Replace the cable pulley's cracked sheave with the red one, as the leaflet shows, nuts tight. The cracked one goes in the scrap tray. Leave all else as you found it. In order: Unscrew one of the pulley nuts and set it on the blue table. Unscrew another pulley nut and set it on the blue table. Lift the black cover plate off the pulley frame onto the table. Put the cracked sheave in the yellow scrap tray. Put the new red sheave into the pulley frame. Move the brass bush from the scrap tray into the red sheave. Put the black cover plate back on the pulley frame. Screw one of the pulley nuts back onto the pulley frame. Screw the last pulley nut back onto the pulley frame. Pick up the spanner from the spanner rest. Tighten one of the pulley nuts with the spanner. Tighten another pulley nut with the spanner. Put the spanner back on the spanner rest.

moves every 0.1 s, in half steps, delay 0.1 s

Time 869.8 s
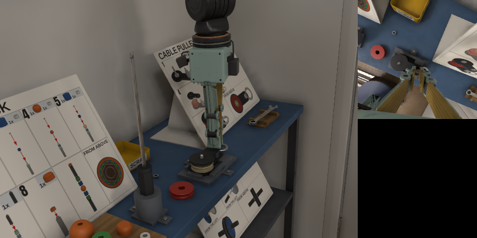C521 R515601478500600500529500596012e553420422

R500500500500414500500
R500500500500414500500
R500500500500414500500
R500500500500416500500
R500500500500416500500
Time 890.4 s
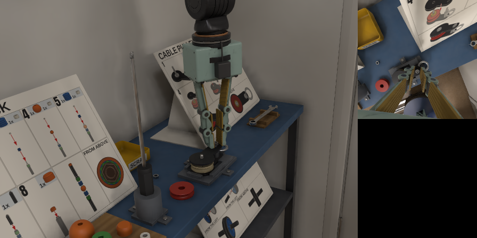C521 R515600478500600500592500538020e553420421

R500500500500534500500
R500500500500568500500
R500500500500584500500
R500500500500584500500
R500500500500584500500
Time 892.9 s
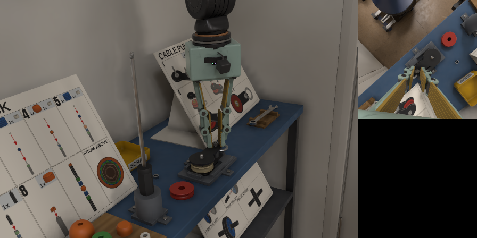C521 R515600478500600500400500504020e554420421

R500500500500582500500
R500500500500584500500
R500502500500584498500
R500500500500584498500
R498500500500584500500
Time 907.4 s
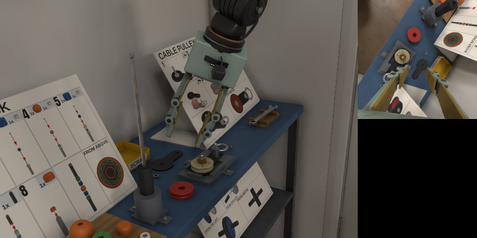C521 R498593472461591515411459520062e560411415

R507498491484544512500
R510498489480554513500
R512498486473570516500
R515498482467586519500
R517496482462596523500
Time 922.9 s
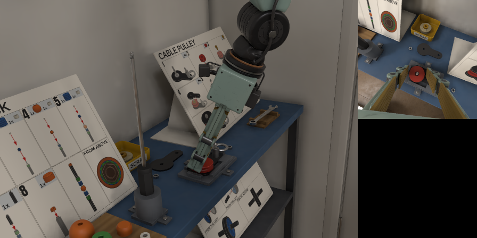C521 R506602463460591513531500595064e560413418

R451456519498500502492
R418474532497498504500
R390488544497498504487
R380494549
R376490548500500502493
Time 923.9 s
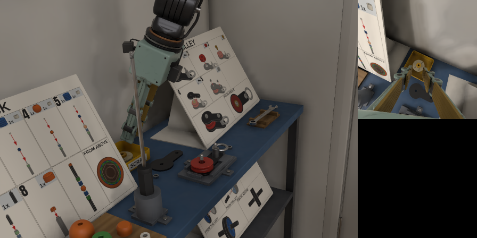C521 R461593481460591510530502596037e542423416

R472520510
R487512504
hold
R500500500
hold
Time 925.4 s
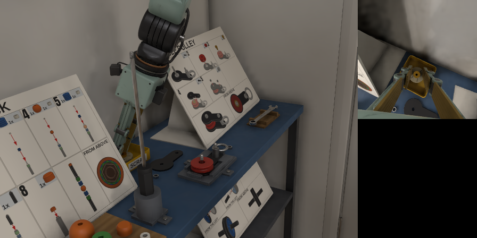C521 R453606484459590513530500595037e533434421

R500502500502500500463
hold
hold
hold
hold
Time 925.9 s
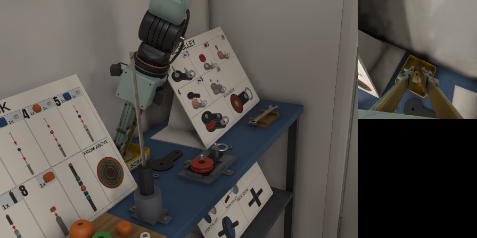C521 R453606484459590514530499595021e533434421

hold
hold
R500484500
R500466500498500500500
R500454498
R500454500
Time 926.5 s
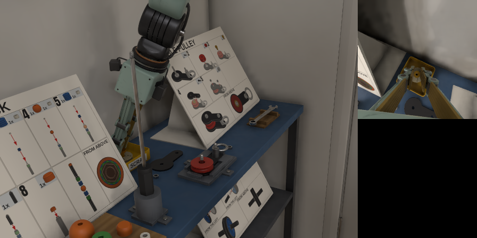C521 R453602484459590514530499595021e534432420

R502456498
R506454499
R517460492
R534468487
R562478475498498502500
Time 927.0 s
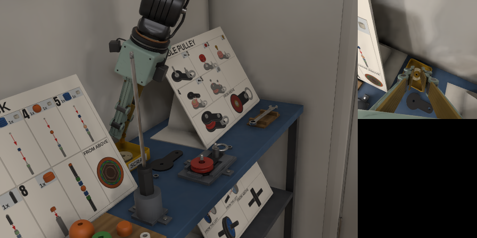C521 R455591483459590513530500595021e539424415

R588492465495498503500
R607500457
R618502451
R623502449
R621504449499500496500
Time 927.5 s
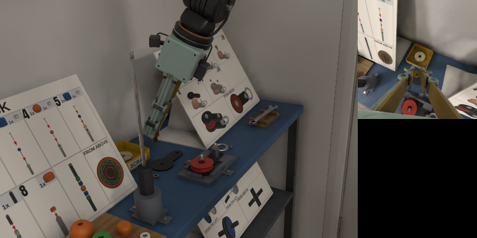C521 R483588472456589513530500595021e555412412

R613506450
R600508454499502494500
R570520466
R539528480
R515528492
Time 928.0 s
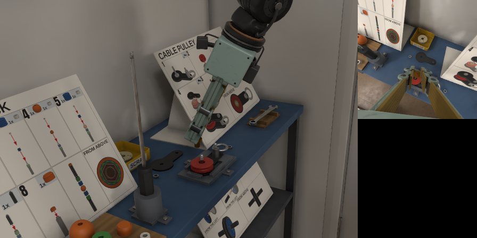C521 R504591463458589514531500595021e565407412

hold
R502500500500500498500
R500500500
hold
hold
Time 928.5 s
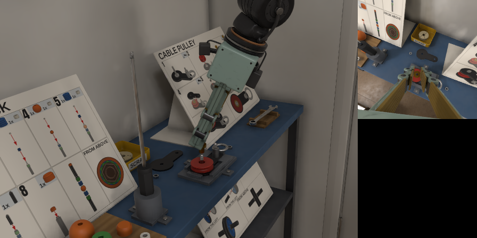C521 R505593463459590514531500595021e564407413

R500506500
R498514500
R498518500
R500518500
R500522500
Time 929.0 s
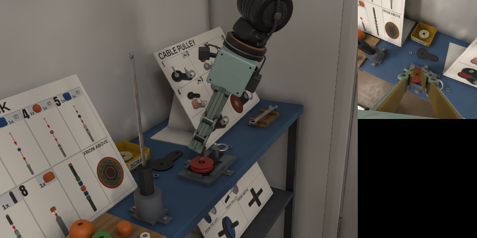C521 R505595463459590514531500595021e563409414

R500526500
R500524500
R500522500
R500522500
R500520500
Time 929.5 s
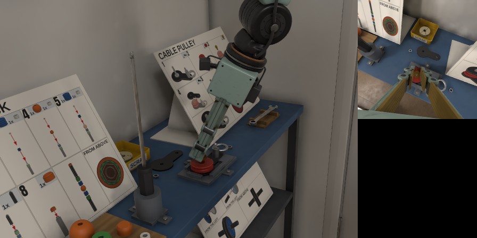C521 R505602463459590514531500595021e560414419

R500510500
R500504500
hold
hold
R500504500500500500515
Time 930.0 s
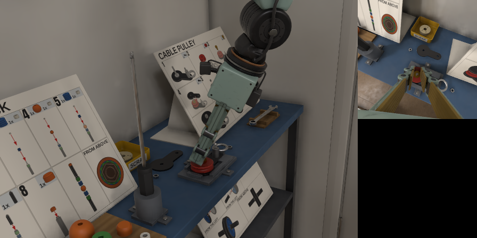C521 R505603463459590514531500595021e560415420

hold
hold
hold
hold
hold
R498492500
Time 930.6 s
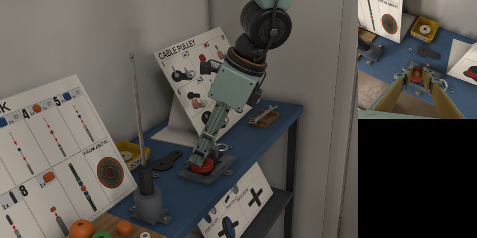C521 R505603463459590514531499595035e560415420

R498470500500498500500
R495458503508480497500
R492462511521452493500
R485482516532426489503
R485492518541410486500
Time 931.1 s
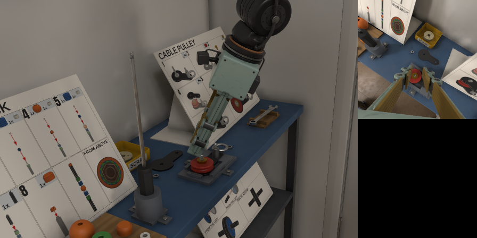C521 R504596465459590513501486599036e562410416

R483498520543404484500
R483500520543402484500
R483498520541402484500
R483498518539406484500
R485500516535418483500
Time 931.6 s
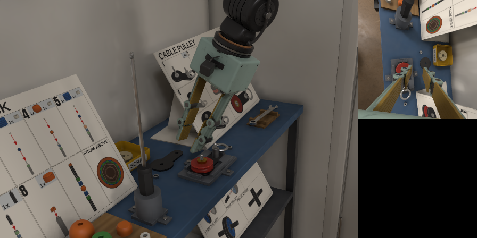C521 R500595469460591512430462560039e561412416

R488500512526436486500
R492500511520452489503
R495500509518458490500
R493500509520450489500
R488498512527432484500
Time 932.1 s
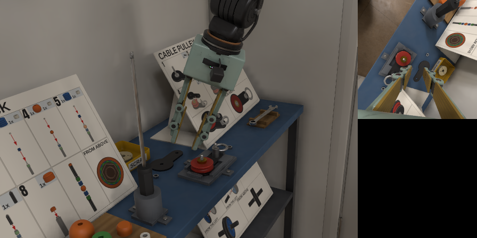C521 R497596472465593511407464507042e558413416

R485500516529416480500
R483500518530408478500
R485500518527414480500
R488500514523428483500
R493500509516444486500
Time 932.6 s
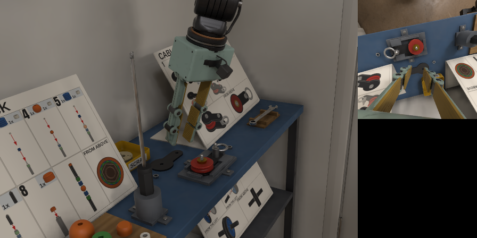C521 R493595476473596510429488430042e554415416

R493500509512456490500
R493500509512452488500
R490502513515436484500
R486500514515416480500
R485502518516404476500
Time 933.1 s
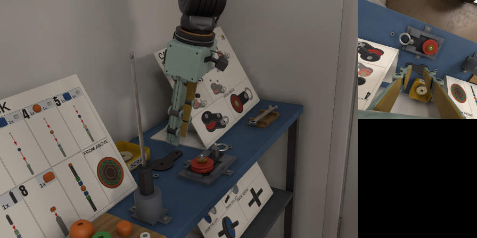C521 R491595479479597509468502405042e551417416

R485500520512396475500
R483500518507394477500
R485502518503398478500
R484504516501404480500
R487510516498418484500
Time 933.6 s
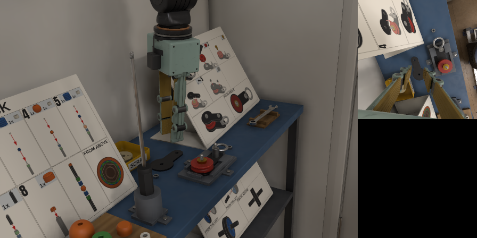C521 R487596484494600502564505424042e542425419

R490522511498444488500
R495528505499472494500
R498520502500490498500
hold
hold
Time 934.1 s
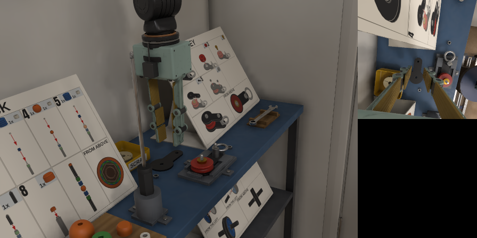C521 R486600485500600500583500444042e538431422

hold
R500520498
R500538498
R498550500
R500544500
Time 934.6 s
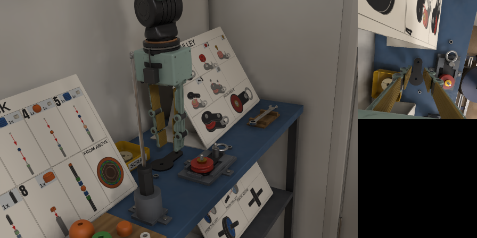C521 R486606485500600500583500444042e536434424

R500538500
R500532500
R500518500
hold
hold
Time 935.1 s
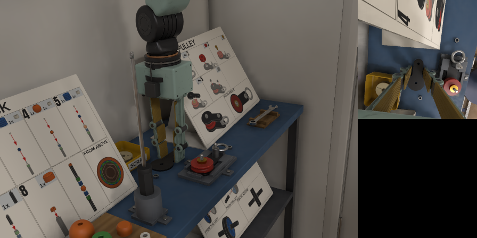C521 R486612485500600500583500444042e535438426

R500502498500500500490
R500502498500500500490
R500502500500500500490
R500502500500500500466
hold
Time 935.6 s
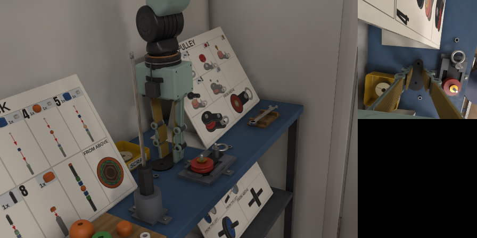C521 R486612485500600500583500444034e535438426

hold
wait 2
R500482500
R500462500
R500438500
R502432500
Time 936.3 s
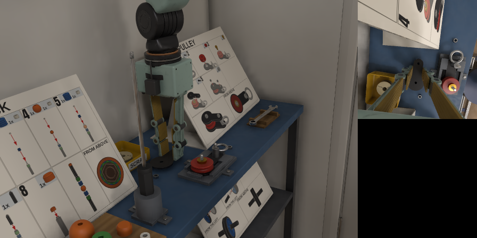C521 R486609485500600500583500444033e536436425

R515438492
R533446485
R561468469
R586484454498498500500
R596498450
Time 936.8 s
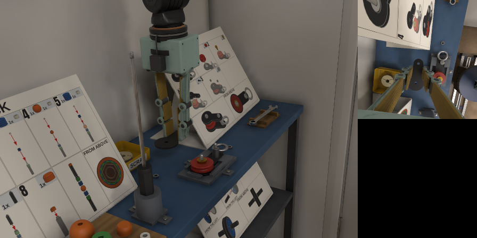C521 R495595481499600501583501444033e546421417

R590502453
R564512467
R535522483
R513518494
R502508498
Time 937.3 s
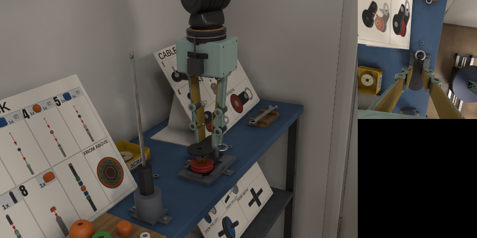C521 R511598472499600500583501444033e552417417

hold
hold
R500506500
R500510500
R500514502
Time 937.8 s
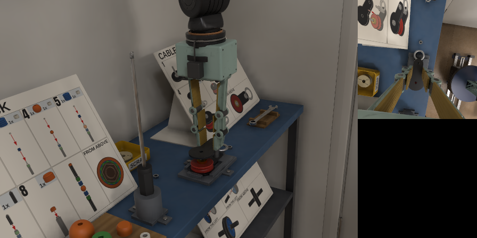C521 R512599472500600500583500444033e551418417

R500512502
R500514500
R500514500
R500510500
hold
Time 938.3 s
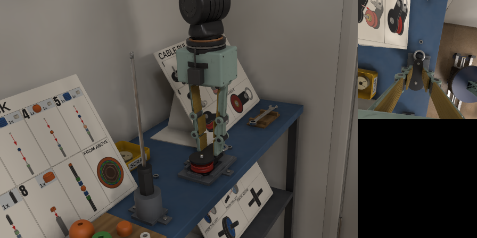C521 R511602472500600500583500444033e550420419

hold
R500504500500500500510
hold
hold
hold
R500486498
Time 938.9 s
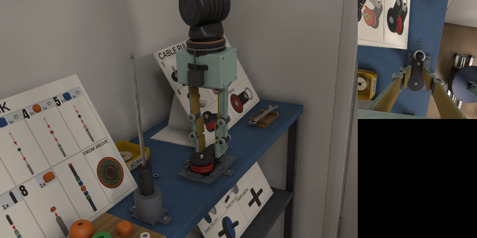C521 R511603472500600500583500444043e550420419

R498466498
R479458493500490500495
R444468484500472500500
R409486474500454498487
R386496465500442498500
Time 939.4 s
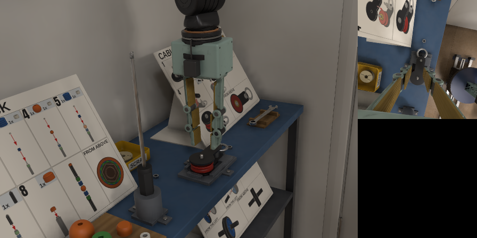C521 R504596470500600500589501455035e547417413

R378500464500440500495
R386502465500444500500
R415510473500458502500
R451528487499476504500
R482530495
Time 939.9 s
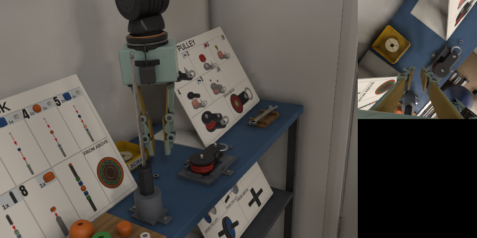C521 R478597461502600501600498500025e532424408

R496520499
R500504500499500504500
hold
hold
R500518500
